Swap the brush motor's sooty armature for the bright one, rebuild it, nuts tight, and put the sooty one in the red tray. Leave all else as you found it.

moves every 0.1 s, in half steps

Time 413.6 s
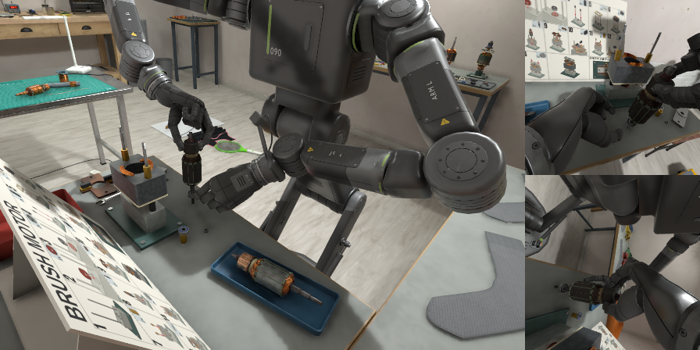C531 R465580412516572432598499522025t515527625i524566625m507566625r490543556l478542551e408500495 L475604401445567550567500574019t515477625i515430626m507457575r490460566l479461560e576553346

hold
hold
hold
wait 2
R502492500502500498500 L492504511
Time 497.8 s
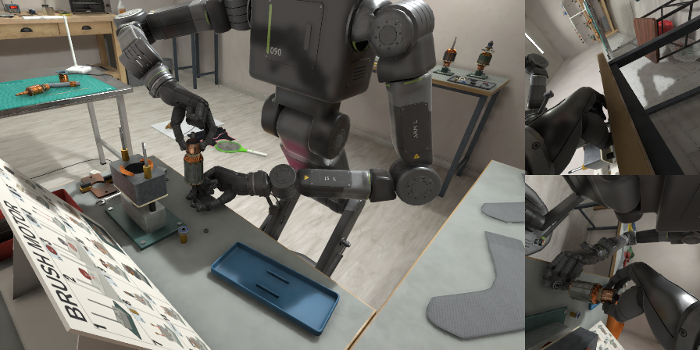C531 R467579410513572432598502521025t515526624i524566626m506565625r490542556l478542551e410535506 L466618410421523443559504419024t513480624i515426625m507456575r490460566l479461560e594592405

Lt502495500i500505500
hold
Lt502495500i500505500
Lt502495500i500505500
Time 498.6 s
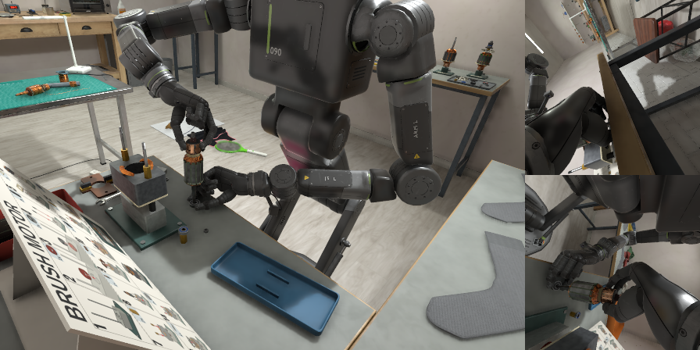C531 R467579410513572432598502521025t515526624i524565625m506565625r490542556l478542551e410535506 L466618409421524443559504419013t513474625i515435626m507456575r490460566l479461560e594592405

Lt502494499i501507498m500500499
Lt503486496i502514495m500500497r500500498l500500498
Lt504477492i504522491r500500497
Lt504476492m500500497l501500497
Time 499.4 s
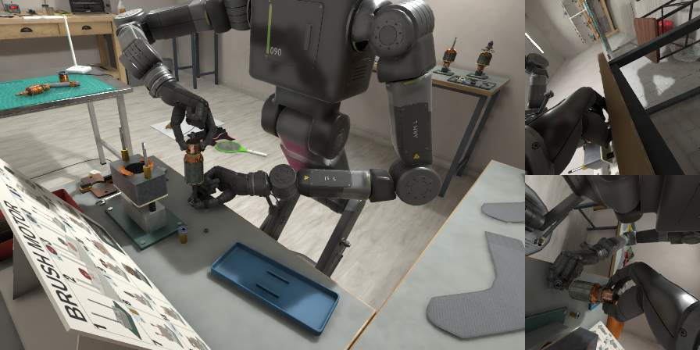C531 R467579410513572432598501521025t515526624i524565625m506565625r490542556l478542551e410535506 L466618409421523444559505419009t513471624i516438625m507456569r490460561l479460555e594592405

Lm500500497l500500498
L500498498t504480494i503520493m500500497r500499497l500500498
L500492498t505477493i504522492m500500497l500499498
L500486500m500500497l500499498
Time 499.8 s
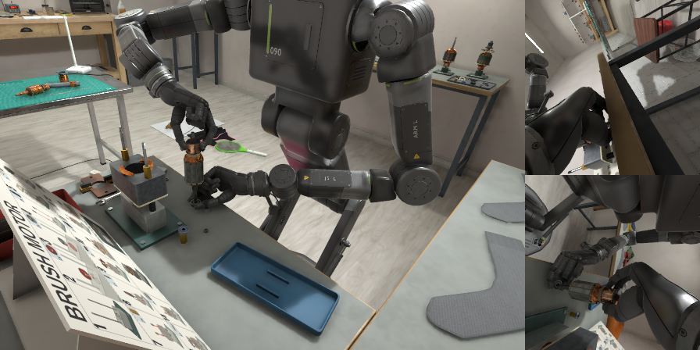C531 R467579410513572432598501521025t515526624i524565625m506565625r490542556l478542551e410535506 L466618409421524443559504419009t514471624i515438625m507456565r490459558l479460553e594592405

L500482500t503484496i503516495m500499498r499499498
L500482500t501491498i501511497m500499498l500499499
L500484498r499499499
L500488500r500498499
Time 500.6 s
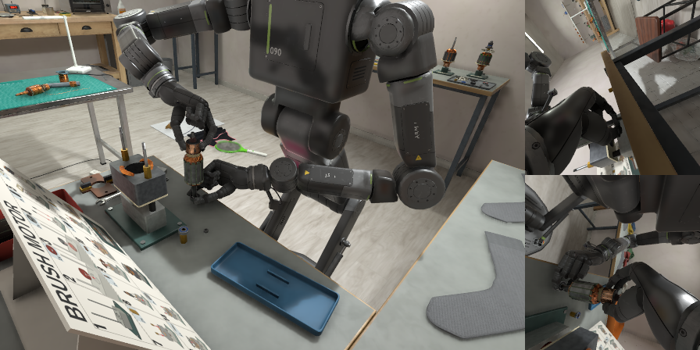C531 R467579410513572432598502521025t515526624i524565625m506565625r490542556l478542551e410535506 L466613409421524443559504419010t515471625i515437626m507455562r490457556l478458551e593591400

hold
L500496500
hold
Lt500489497
hold
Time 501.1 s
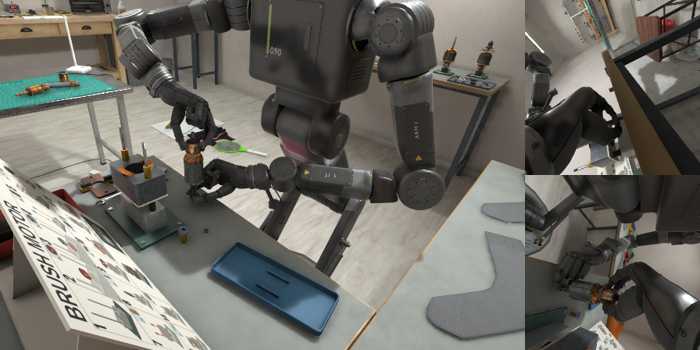C531 R467579410513572432598502521025t515526624i524565625m506565625r490542556l478542551e410535506 L466613409421524443559504419010t515471625i515437626m507455562r490457556l478458551e593591399

hold
Lt499493498i501508498
Lt500498499i500502499
Rt502528490m500488495 Lt500501500i500499500
Lt500501500i500499500
Lt500502500i500498500
Lt500502500i500498500
Lt500505500i500493500m500500502r500501502l500501501
Lt500508500i500491500m500501506r500502504l500502504
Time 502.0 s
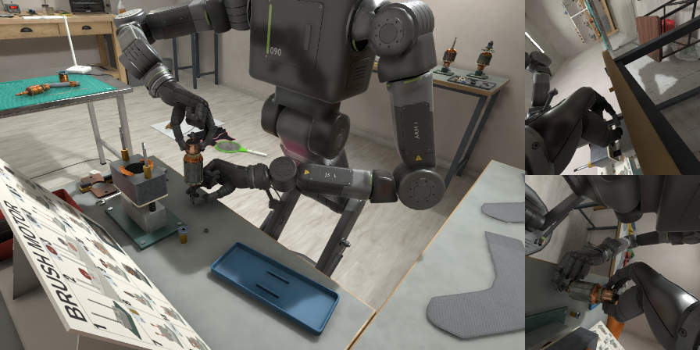C531 R467579410513572432598502521025t515526624i525565625m507565625r490542556l478542551e410535506 L466613409421524444559505419017t515475624i515433626m507455563r490457556l478458551e593591399

Lt500506500m499500507r500503505l500501503
Lt500503500m499500506r500501506l501501505
Lm500500506
Lm500500502r500500504l500500503
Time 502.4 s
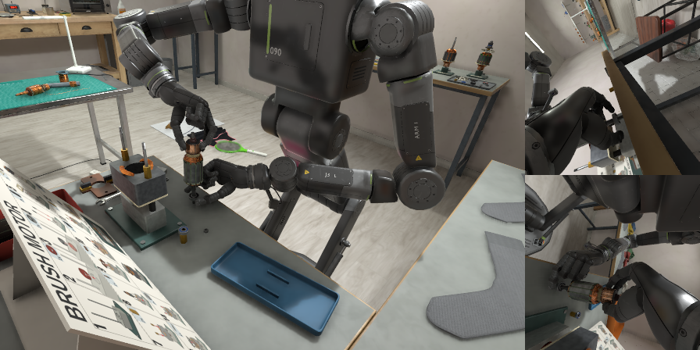C531 R467579410513572432598502521025t515526624i525565625m507565625r490542556l478542551e410535506 L466613409421524444559505419026t515481624i515425626m506456571r490459563l479460557e593591399

Lm500500502l500500502
Lm500500502r500500502l500500502
Lm500500502
Lm500500501r500500501
L504498501m500501501l501501501
L516496510
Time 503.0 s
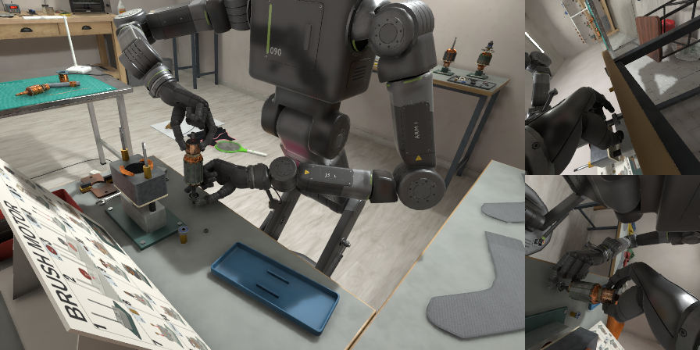C531 R467579410513572432598502521025t515526624i525565625m507565625r490542556l478542551e410535506 L466613410421524444559505419026t515481624i515425626m506456574r490459566l479461559e593591399

L529492520
L538490524
L536490523
L522494513
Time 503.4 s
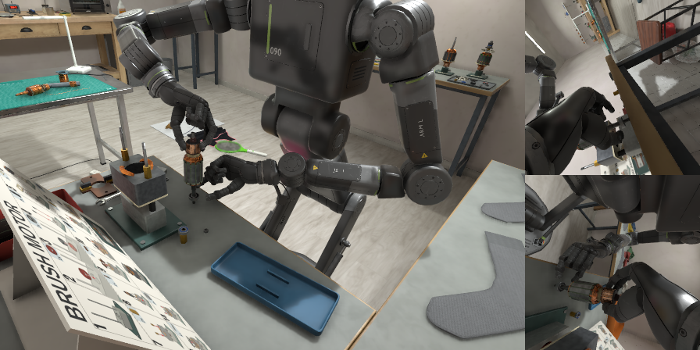C531 R467579410513572432598502521025t515526624i525565625m507565625r490542556l478542551e410535506 L472611414421524444559505419025t515481624i515425626m506457574r490460566l479461560e599589403

hold
hold
Rt503528490
hold
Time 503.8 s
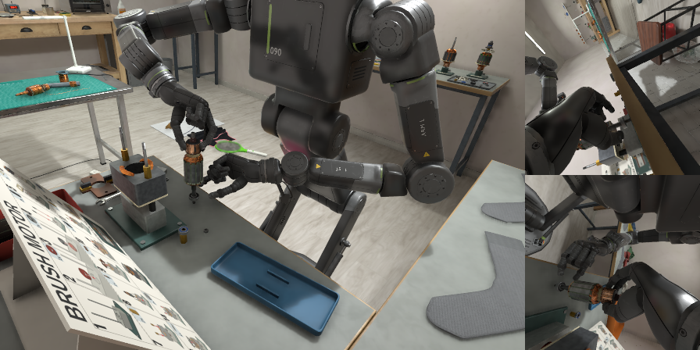C531 R467579410513572432598502521025t515526624i525565625m507565625r490542556l478542551e410535506 L473611414421524444559505419025t515481624i515425626m506457574r490460566l479461560e600589404

hold
hold
L515484492
R502494498 L531466481
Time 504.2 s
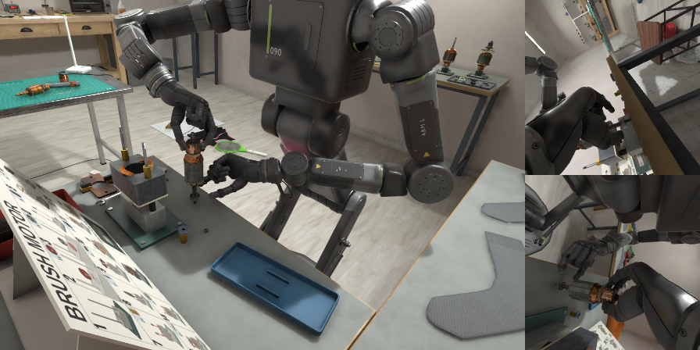C531 R467579410513572432598502521025t516526624i525565625m507565625r490542556l478542551e410535506 L473611414421524443559505419025t515481624i515425626m506457574r490460566l479461560e601589403

R502480498 L552442468
R502460498500502500500e494478503 L562428456
R499436496500514500500e493466509 L566414445506496499500
R497416494500528500500e492452515 L559412436518490497500
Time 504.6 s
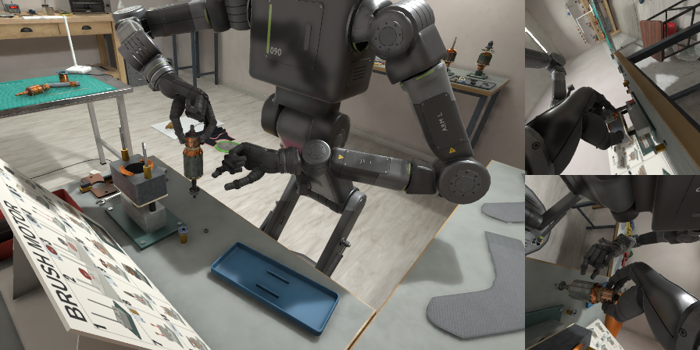C531 R467575410512572432598502520025t516526624i525565625m507565625r490542556l478542551e409532506 L483600408421524444559505419025t515481624i515425626m506457574r490460566l479461560e611579391

R497404492500538498500e494444513 L531418428537480492500
R496396490500542498500 L504426422555470489500
R496394488500544498500 L478440425565464486500
R492394487502546498500 L464452425569462485500
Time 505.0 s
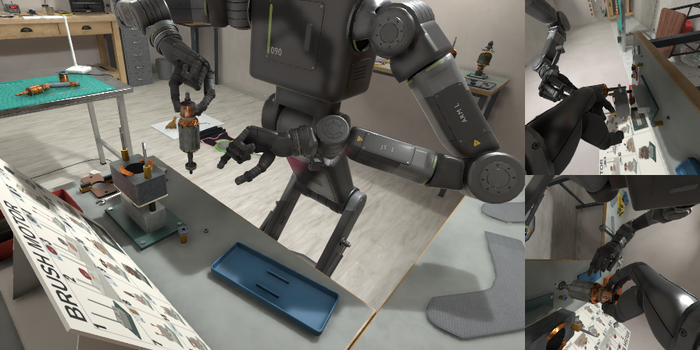C531 R465554408493573432600501491025t516526624i525566625m507565625r490542556l478542551e408521508 L488584392434548443573525436025t515481624i515425626m506457574r490460566l479461560e610572377

R487400484502546498500 L458458430569462485500
R478406477500546498500 L458460428570462485500e419506450
R460424468500542498500 L460460427570462485500e415500451
R443448460500534498500t501528490i496482493 L460460425570462485500e416494455
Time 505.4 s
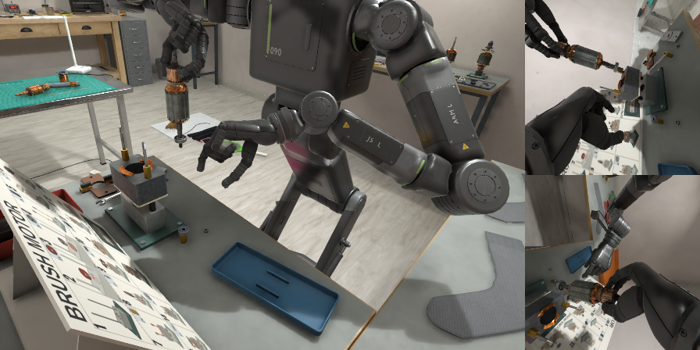C531 R460537404474573437592500462025t516526624i525566626m507565625r490542556l478542551e407511505 L481578378453578458588538473025t515481624i515425626m506457574r490460566l479461560e595573367

R432472456500526498500 L462462427569462485500e419492462
R428490457500520500500 L463464433565466486500
R433506460500516500500 L471472446551472490500
R444514466500512500500 L480478463537480492500
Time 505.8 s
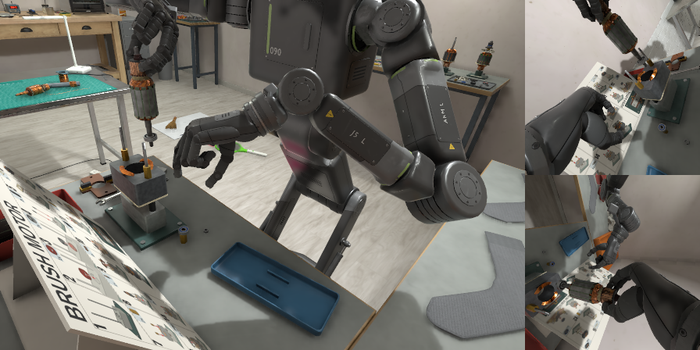C531 R446535395465574442586500448025t516526624i523566625m506564625r490542556l478542551e407510502 L474572366468594487594534510025t515481624i515425626m506457574r490460566l479461560e581571361

R466524479 L493488481520488497500
R489528494e500510500 L499492494508496499500
R502518502498500502500e500506502
R505504503t500528491i498483494e500500502
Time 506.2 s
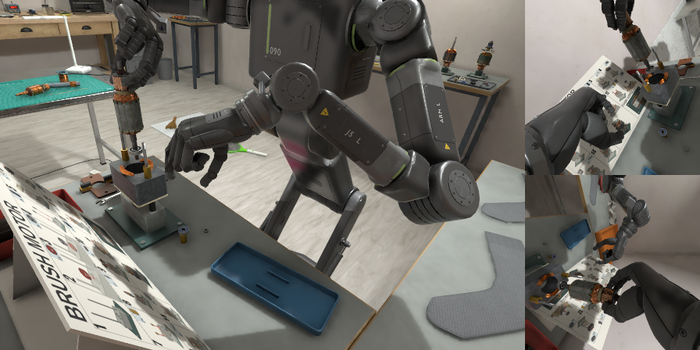C531 R441540392464574443584500446025t516525624i523566625m506564625r490542556l478542551e407513501 L473570363470595494594530518025t515481624i515425626m506457574r490460566l479461560e578571359

Re500498500
hold
hold
hold
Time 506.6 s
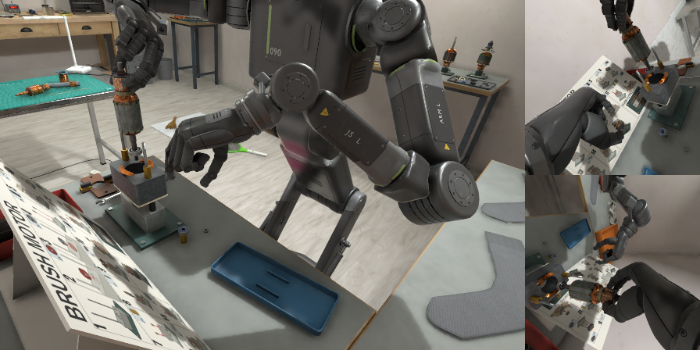C531 R441540392463573443584500446025t515525625i523566625m506564625r490542556l478542551e407512501 L473570363470595494594530518025t515481624i515425626m506457574r490460566l479461560e577571359

hold
hold
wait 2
R505494503
hold
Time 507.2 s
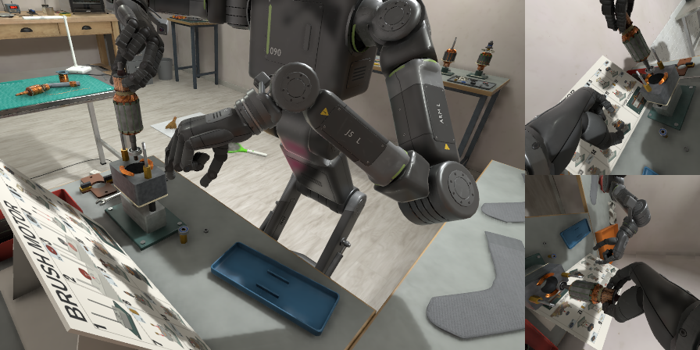C531 R441540392463573443584500446025t515525625i523566625m506564625r490542556l478542551e407512501 L473570363470595494594530517025t515481624i515425626m506457574r490460566l479461560e577571359

hold
hold
R503510504
R503526504
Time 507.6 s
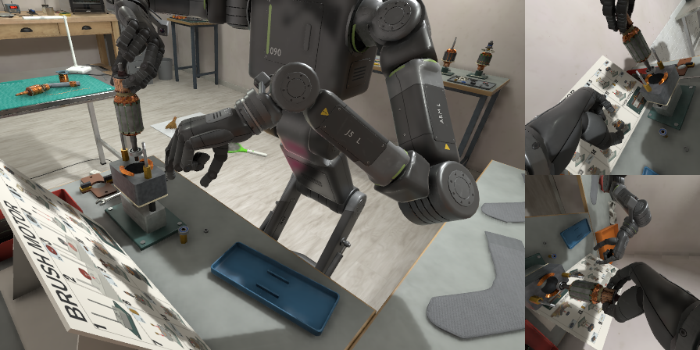C531 R442542392463573443584500446025t515525625i523566625m506565625r490542556l478542551e407513502 L473570363470595494594530517025t515481624i515425626m506457574r490460566l479461560e577571359

R503540504
R501540504500500502500
R501542504
R503542504502500502500t500528490i499483494
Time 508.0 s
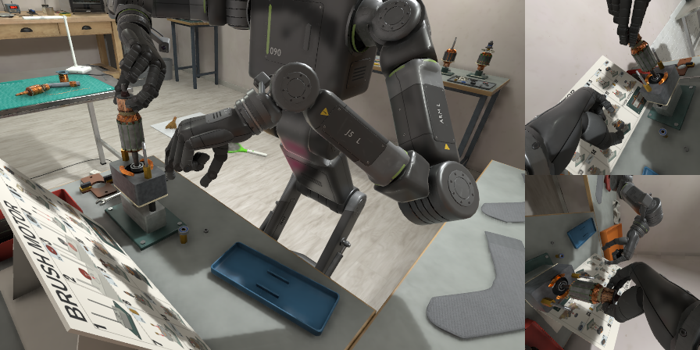C531 R441551393463573443584501446025t515525625i523566625m506565625r490542556l478542551e407517502 L473570363470595494594530517025t515481624i515425626m506457574r490460566l479461560e577571359

R503540504
R503532504500500502500
R503518504
hold
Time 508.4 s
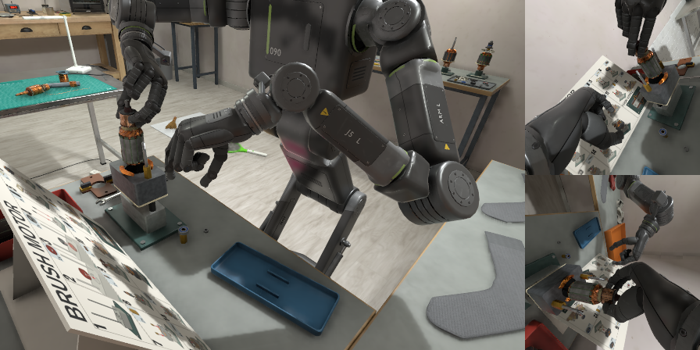C531 R441557393462573443584502446024t514525624i525565625m507565625r490542556l478542551e407520502 L473570363470595494594530517025t515481624i515425626m506457574r490460566l479461560e577571359

hold
hold
hold
hold
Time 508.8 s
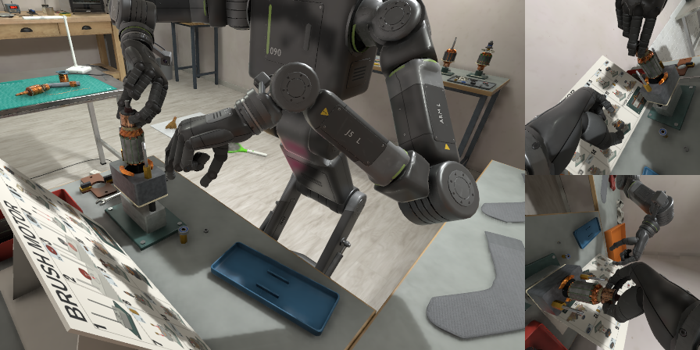C531 R441557393462573443584502446024t514525624i525565625m507565625r490542556l478542551e407520502 L473570363470595494594530517025t515481624i515425626m506457574r490460566l479461560e577571359

hold
R502494502500500498500
R500494502497500496500
R500494502495500497500
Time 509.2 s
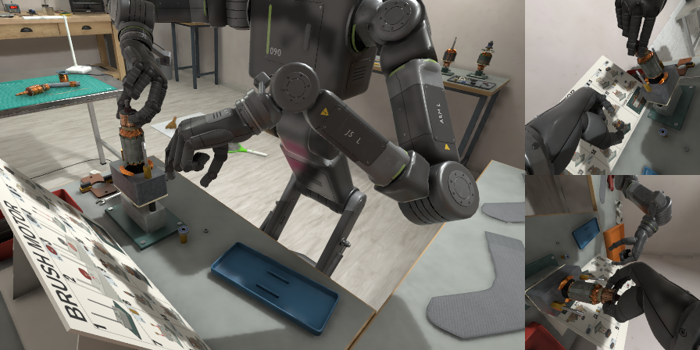C531 R441557393464573443584500446024t514525624i525565625m507565625r490542556l478542551e407521503 L473570363470595494594530517025t515481624i515425626m506457574r490460566l479461560e577571359

R500494502495500497500
hold
R502496502
Rt502528490
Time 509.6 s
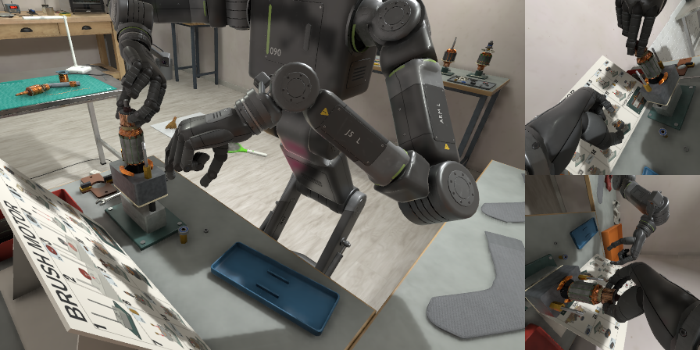C531 R441557393465573442584498446024t514525624i525565625m507565625r490542556l478542551e407521504 L473570363470595494594530517025t515481624i515425626m506457574r490460566l479461560e577571359

hold
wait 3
R503502504500500498500
R501510504
R500516502t503528490
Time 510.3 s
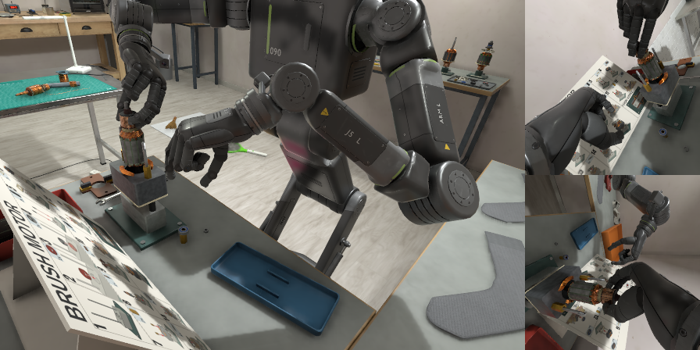C531 R441558393465573442584497446024t514525624i525565625m507565625r490542556l478542551e407522504 L473570363470595494594530517025t515481624i515425626m506457574r490460566l479461560e577571359

R502514502
R504514501
R505516503e500504502
R502520502e500504502
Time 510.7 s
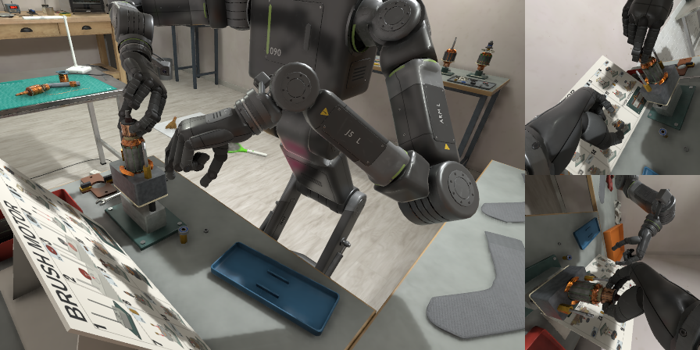C531 R441563393465573442584497446025t515525624i525565625m507565625r490542556l478542551e408524504 L473570363470595494594530517025t515481624i515425626m506457574r490460566l479461560e577571359

R502520502e500508502
R502520502e502508498
R503518504
R502512502
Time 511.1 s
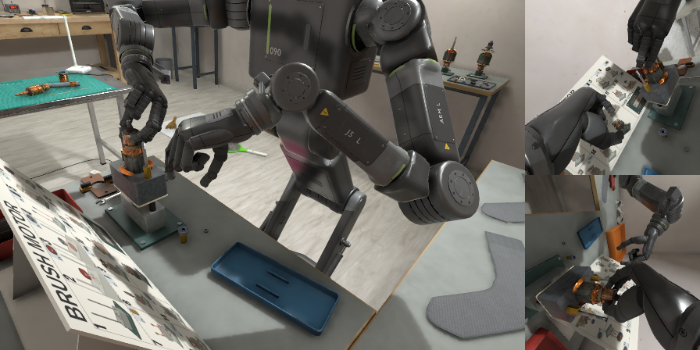C531 R441568393465573442584497446025t515525624i525565625m507565625r490542556l478542551e408525504 L473570363470595494594530517025t515481624i515425626m506457574r490460566l479461560e578571359

R502508502
R504506501
R505504503
R503504504
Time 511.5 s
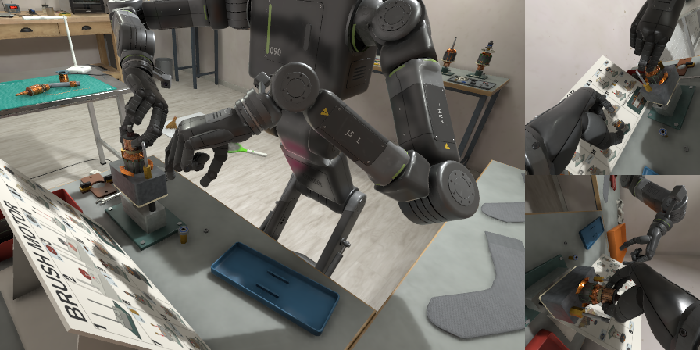C531 R441570393465573441584497446025t515525624i525565625m507565625r490542556l478542551e408526504 L473570363470595494594530517025t515481624i515425626m506457574r490460566l479461560e578571359

R503506504
hold
Rt504528490
hold
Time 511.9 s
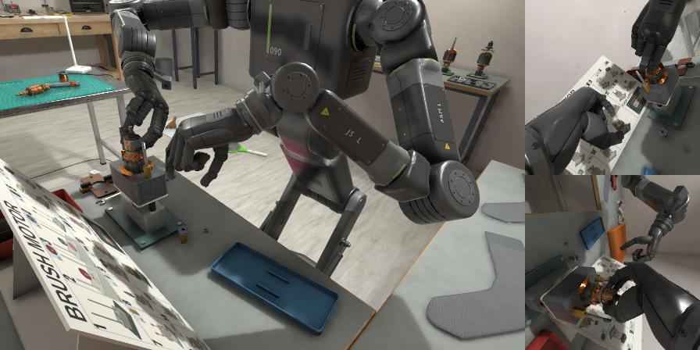C531 R441570393465573441584497446024t514525624i525565625m506565625r490542556l478542551e408527504 L473570364470595494594531517025t515481624i515425626m506457574r490460566l479461560e578571359

hold
hold
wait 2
R500498500t502515497i498492498m500494498
Rt499500500i500499500m500499500
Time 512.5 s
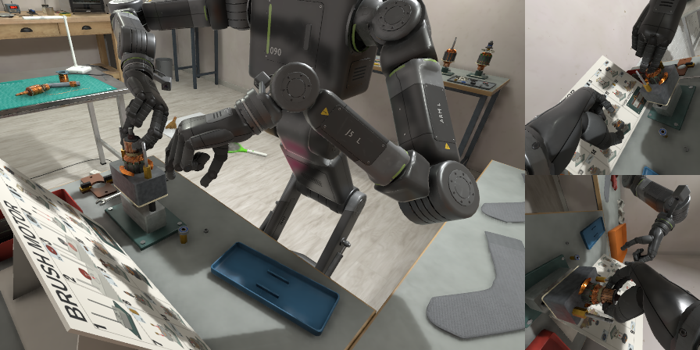C531 R441571393465573442584497446025t515525625i525565625m507565625r490542556l478542551e408527504 L473570364470595494594530517025t515481624i515425626m506457574r490460566l479461560e578571359

Rt500499500i500501500m500501500
Rt500499500i500502500m500502500
Rt500499500i500502500m500502500
R502498502t500498500i500503500m500503500
Rt500497500i500504500m500505500r500500503l500498502
